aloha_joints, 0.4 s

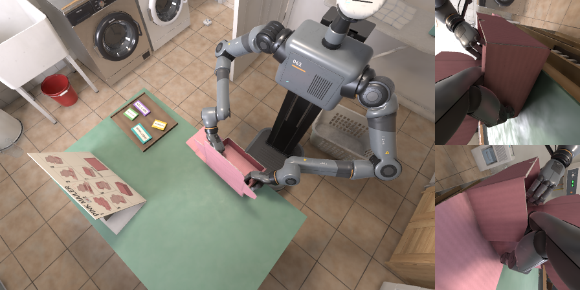R joints -5 51 -27 119 53 -36 -65, 500 -205 23, 59 -6 -80, 10 99 1, 0, tips 14 38 123, 24 51 125, 6 52 124, -13 53 120. L joints 25 49 -63 112 24 -26 -33, 523 38 34, 67 -6 -74, 9 100 0, 4, tips 15 -41 123, 25 -61 124, 6 -62 124, -14 -62 121. Torso joints 757. Base. Camera 834 99 1124, -33 -26 -91, -61 79 -1
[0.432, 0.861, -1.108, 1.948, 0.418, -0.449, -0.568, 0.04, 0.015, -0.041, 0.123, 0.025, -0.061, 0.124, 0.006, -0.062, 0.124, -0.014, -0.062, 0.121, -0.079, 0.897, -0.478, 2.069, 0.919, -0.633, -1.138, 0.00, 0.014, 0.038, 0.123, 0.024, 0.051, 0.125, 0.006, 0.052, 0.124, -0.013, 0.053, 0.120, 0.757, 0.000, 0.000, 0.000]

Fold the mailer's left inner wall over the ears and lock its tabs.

[0.529, 0.940, -1.189, 1.937, 0.598, -0.315, -0.629, 0.00, 0.019, -0.058, 0.115, 0.024, -0.053, 0.121, 0.006, -0.056, 0.122, -0.014, -0.060, 0.120, -0.069, 0.889, -0.490, 2.043, 0.924, -0.633, -1.147, 0.00, 0.020, 0.059, 0.115, 0.023, 0.037, 0.119, 0.006, 0.047, 0.121, -0.013, 0.051, 0.120, 0.757, 0.000, 0.000, 0.001]
